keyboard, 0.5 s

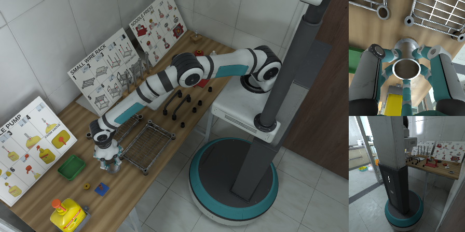R -282 1218 615, 0 100 0, 31 0 -95, 45, tips 0 -30 146, 28 -9 146, 18 25 146, -19 25 146, -30 -10 146. Base. Camera 2093, 1 82 58, 100 -1 0

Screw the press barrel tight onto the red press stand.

> d66 r65 w89 x15
